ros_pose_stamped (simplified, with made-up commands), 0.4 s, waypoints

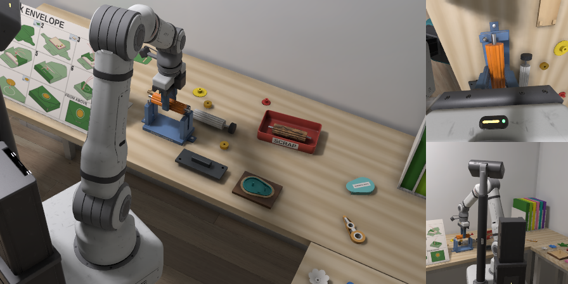R 442 230 112, 0 1 -100, 93 36 0, 29. Base. Camera -347 -748 1205, 50 50 -70, 74 -67 6
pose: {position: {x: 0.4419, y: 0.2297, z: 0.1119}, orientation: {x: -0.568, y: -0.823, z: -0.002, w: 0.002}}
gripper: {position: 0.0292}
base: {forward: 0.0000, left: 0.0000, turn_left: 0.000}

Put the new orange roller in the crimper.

pose: {position: {x: 0.4419, y: 0.2297, z: 0.1019}, orientation: {x: -0.567, y: -0.823, z: -0.002, w: 0.002}}
gripper: {position: 0.0182}
base: {forward: 0.0008, left: 0.0000, turn_left: 0.001}
